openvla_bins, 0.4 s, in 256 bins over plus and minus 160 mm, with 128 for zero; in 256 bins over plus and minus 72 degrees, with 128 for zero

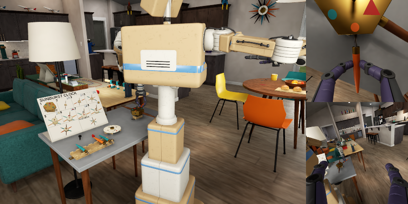R 581 -238 1154, -55 -11 83, 83 8 56, 126, tips 0 -74 146, 0 74 147. L -102 33 1757, 2 95 31, -97 -5 23, 8, tips 0 12 144, 0 -13 145. Base. Camera 637, -2 -95 -31

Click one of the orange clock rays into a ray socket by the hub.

128 128 128 128 128 128 255 128 128 128 128 128 128 124 133 114 128 128 128 0 128 128 128 128 128 128 128 128 128
